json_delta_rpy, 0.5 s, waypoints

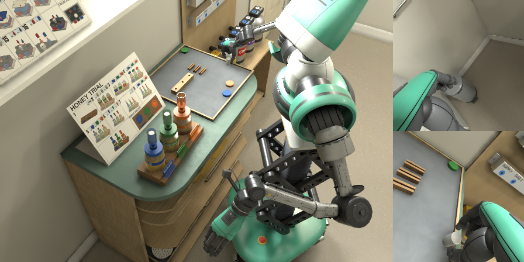R 210 -607 850, 0 0 -100, 65 -76 0, 20, tips 15 23 124, 15 71 126, 6 44 74, -10 40 66, -22 39 59. L 350 454 970, -1 1 -100, -82 -57 0, 96, tips 15 12 123, 21 -106 124, 4 -106 125, -12 -107 122, -28 -104 102. Base. Camera 448 1001 2083, -3 -67 -74, -100 5 -1

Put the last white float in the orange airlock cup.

{"right": {"position": {"x": -0.6, "y": 0.1, "z": 0.3}, "rotation": {"roll": -0.1, "pitch": 0.0, "yaw": -0.1}, "grip": 0.11, "thumb": {"thumb_x": 0.1, "thumb_y": 6.2, "thumb_z": 0.0}, "index": {"index_x": 0.1, "index_y": -8.0, "index_z": 0.1}, "middle": {"middle_x": 0.0, "middle_y": 0.0, "middle_z": 0.1}, "ring": {"ring_x": -0.2, "ring_y": -0.2, "ring_z": -0.1}, "little": {"little_x": 0.3, "little_y": -0.1, "little_z": -0.7}}, "left": {"position": {"x": -0.1, "y": 0.2, "z": -0.1}}, "base": {"forward": -0.1, "left": 0.0, "turn_left": 0.0}}
